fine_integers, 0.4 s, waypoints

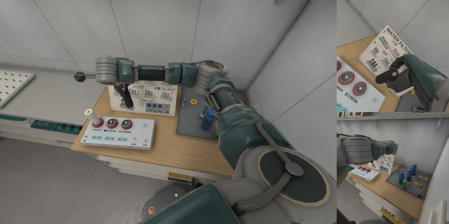R 589 -43 271, 0 0 -100, 94 -34 0, 32, tips 15 23 124, 24 70 125, 6 71 125, -10 42 56, -22 41 51. Base. Head -27 56. Camera 118 -35 725, 50 -25 -83, -45 -89 0
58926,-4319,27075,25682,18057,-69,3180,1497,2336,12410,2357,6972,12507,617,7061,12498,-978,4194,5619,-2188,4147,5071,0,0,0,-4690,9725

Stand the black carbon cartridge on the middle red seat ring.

59543,7432,23808,23883,20366,7,1682,1630,3912,12017,2251,6156,12318,606,6129,12205,-990,4174,5676,-2157,4149,5061,5,-4,0,-4678,9723
